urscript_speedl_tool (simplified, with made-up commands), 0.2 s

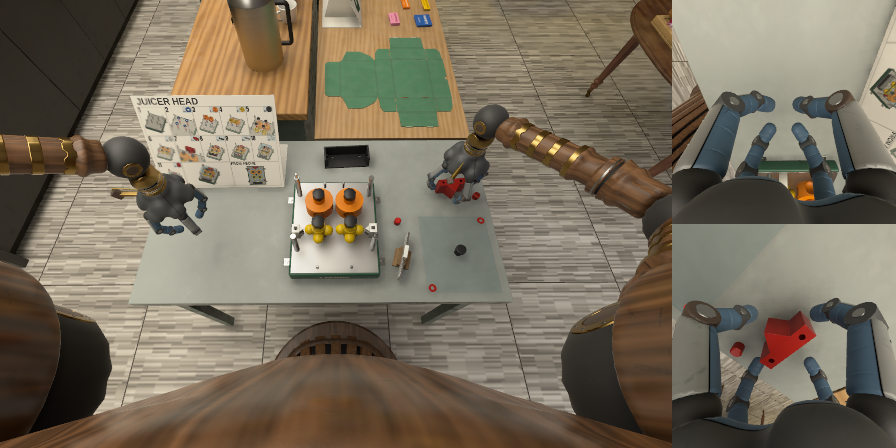R 389 850 560, 0 100 0, -10 0 99, 104, tips 0 -62 179, 61 0 179, 0 62 179, -62 0 179. L -418 763 379, 0 100 0, -70 0 71, 42, tips 0 31 178, 31 0 179, 0 -31 179, -31 0 179. Base. Head 0 64. Camera 892, 0 90 44, 100 0 0

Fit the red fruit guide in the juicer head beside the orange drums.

right: speedl(in_tool([0.000, 0.000, 0.000, 0.00, 0.00, 0.00]), a=5)
right: rq_move(102)
right: set_thumb([0.000, -0.118, 0.000])
right: set_index([-0.033, 0.000, 0.010])
right: set_middle([0.000, 0.000, 0.000])
right: set_ring([0.031, 0.000, 0.010])
left: speedl(in_tool([0.000, 0.000, 0.000, 0.00, 0.00, 0.00]), a=5)
left: rq_move(200)
left: set_thumb([0.000, 0.000, 0.000])
left: set_index([0.000, 0.000, 0.000])
left: set_middle([0.000, 0.000, 0.000])
left: set_ring([0.000, 0.000, 0.000])
set_base([0.000, 0.000, 0.00])
set_head([0.00, 0.00])
